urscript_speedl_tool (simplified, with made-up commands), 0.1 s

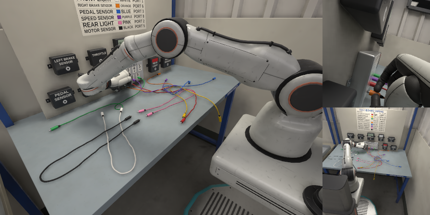R -236 371 882, 4 77 64, 59 -54 60, 0, tips 24 52 155, 26 78 157, 10 64 89, -14 62 79, -31 60 72. Base. Camera 422, -1 52 86, 100 2 0

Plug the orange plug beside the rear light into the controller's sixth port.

speedl(in_tool([0.000, 0.000, 0.000, 0.00, 0.00, 0.00]), a=5)
rq_move(255)
set_thumb([0.005, 0.020, -0.010])
set_index([0.005, -0.020, -0.010])
set_middle([0.000, 0.000, 0.000])
set_ring([0.000, 0.000, 0.000])
set_little([0.000, 0.000, 0.000])
set_base([0.000, 0.000, 0.00])
